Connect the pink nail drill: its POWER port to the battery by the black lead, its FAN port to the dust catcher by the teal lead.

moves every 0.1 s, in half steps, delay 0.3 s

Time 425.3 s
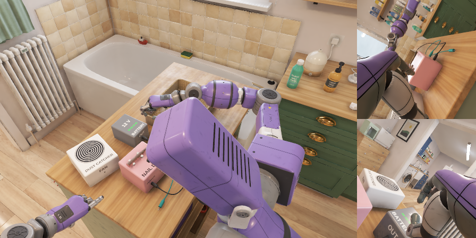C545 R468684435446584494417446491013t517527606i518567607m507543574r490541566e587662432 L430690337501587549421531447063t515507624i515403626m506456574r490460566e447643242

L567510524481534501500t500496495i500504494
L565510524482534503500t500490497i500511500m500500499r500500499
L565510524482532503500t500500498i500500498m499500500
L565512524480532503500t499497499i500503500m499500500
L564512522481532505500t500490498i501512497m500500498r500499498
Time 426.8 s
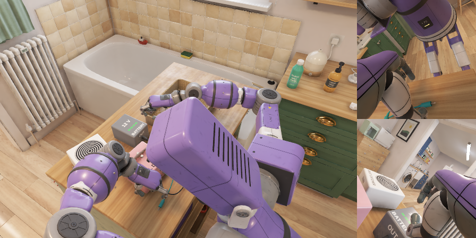C545 R468684435446584494417446491013t517527606i518567607m507543574r490541566e587662432 L480700353505600493402507521040t514491617i515415618m506456574r490460566e447630297

L520560507493522509500t501500500
L510556503496512506500
L502534499t501500500
L500514500t501500500
hold
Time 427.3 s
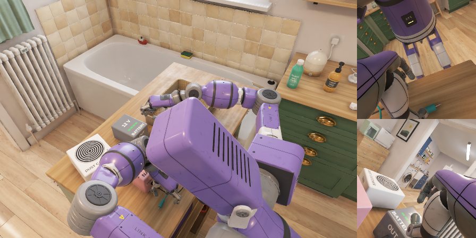C545 R468684435446584494417446491013t517527606i518567607m507543574r490541566e586662432 L488713355494599484409501541041t514492617i515415618m506456574r490460566e452637313

L500500500
L500504500
L499522498
L499538498e493530505
L502538499e490538502
L504528499e492532501
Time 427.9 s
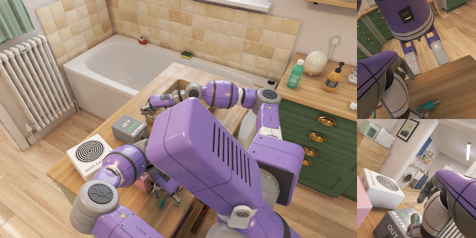C545 R468684435446584494417446491013t517527606i518567607m507543574r490541566e587662432 L488716355493599484409500542041t515492617i515415618m506456574r490460566e452639314

L510516494
L518506491
L522502490
L522502490
L522502490
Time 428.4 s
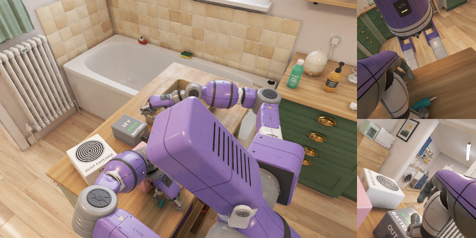C545 R468684435446584494417446491013t517527606i518567607m507543574r490541566e587662432 L490722354493599484409500541041t515492617i515415618m506456574r490460566e450645314

L524502489
L524502489
L520500490t499499500
L510494494
L502486499
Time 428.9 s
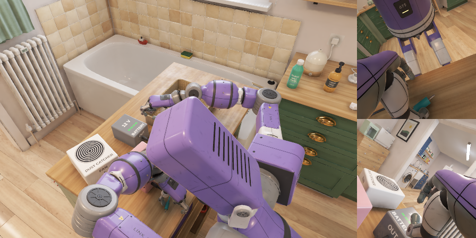C545 R468684435446584494417446491013t517527606i518567607m507543574r490541566e587662432 L495722352493599485409500541041t515492617i515415618m506456574r490460566e451644314

L498476501
L498472501t500498497i500503496
L496480501t501492490i501508490
L493492505t502489490i502511491
L491498505t502490493i502510494
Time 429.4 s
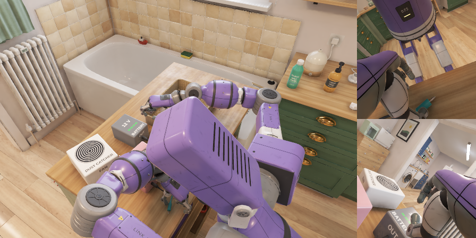C545 R468684435446584494417446491013t517527606i518567607m507543574r490541566e587662432 L497718351493599484409500541039t515491616i515416617m506456574r490460566e451641313

L491500505t501491498i501509499
L493502505t500497500i500505500
L493502505t500499500i500504500
L492500507
L492500507t500498500
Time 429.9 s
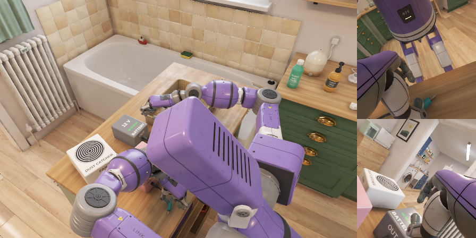C545 R468684435446584494417446491013t517527606i518567607m507543574r490541566e587662432 L495717353493599484409501541018t516477607i517431608m506456574r490460566e451641313

L493500505t501496500i500501500
L493500505t500499499i500502499
Lt501494497i502508497m500500498r500500498
Lt500500499i500501500m499500500r500500499
Lt501495499i501504499m500500499r500500498
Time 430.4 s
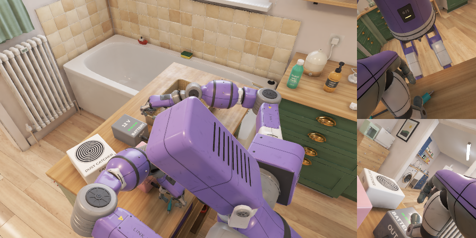C545 R468684435446584494417446491013t517527606i518567607m507543574r490541566e587662432 L493717354493599484409501541014t517474607i517433608m506456574r490460566e451642313

Lt500501502i499496502m500500501r500500501
hold
Lt500502501m500500501
L498502501500498500500
L495512504502486499500
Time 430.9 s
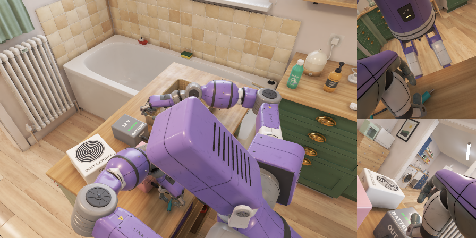C545 R468684435446584494417446491013t517527606i518567607m507543574r490541566e587662432 L493717354493599484409500541011t517472606i518435608m506457574r490460566e451642313

L491522505504474499500
L491528505504470499500
L493530505504474499500
L497528503504486499500
L500522500
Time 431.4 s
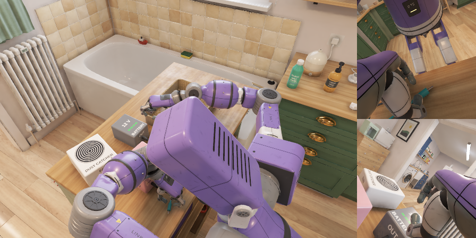C545 R468684435446584494417446491013t517527606i518567607m507543574r490541566e587662432 L491721355496599485404500528012t517473606i517434608m506457574r490460566e449644311

L500514500
hold
hold
Lt500497500i500503500
Lt500495500i500505500
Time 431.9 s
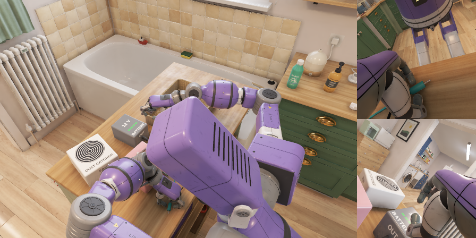C545 R468684435446584494417446491013t517527606i518567607m507543574r490541566e587662432 L491725355498599486402501522012t517473606i518434608m506457574r490460566e447647309

hold
Li501505500
Li501505500
Lt500498500i501505500
Lt500498500i500505500
Lt500498499i500503499
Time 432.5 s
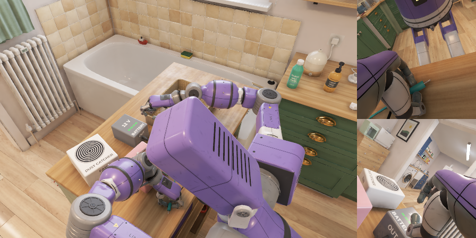C545 R468684435446584494417446491013t517527606i518567607m507543574r490541566e587662432 L491725356498599486402501522004t518468606i518440608m506457574r490460566e447647309

Lt501490495i502510494m500500498r500500498
L500502500t502483491i503516490m500500497r500500497
Lt503481490i504518489m500500497
Lt502482490m500500497r500500497
Lm500500497r500500497
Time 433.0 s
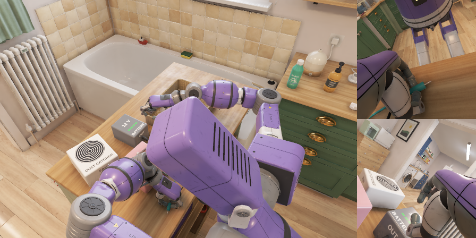C545 R468684435446584494417446491013t517527606i518567607m507543574r490541566e587662432 L491726356498599486402501522000t517466605i519444607m506457572r490460564e447647309

Lt503481490m500500497
L500500500500498500500i504517489m500500497r500500497
hold
Li504518488m500500497r500499497
R495500498 L500498500
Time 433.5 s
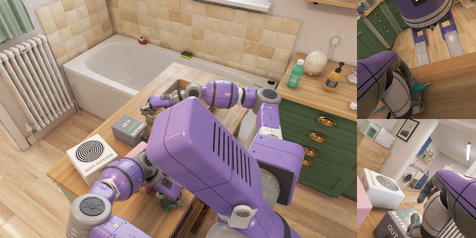C545 R468684435446584494417446491013t517527606i518567607m507543574r490541566e587662432 L491725355498599486402501522000t517465606i519444607m506456568r490460560e447647309

R469502491500498500500 L500486500
R435504482500496500500 L498472501501502502500m500499498r500499499
R409508475500496500500 L493462503501514504500
R396508469500496500500 L487460505500526506500
R392508469500494500500 L479464506504534509500t503481489m500499499r500499499
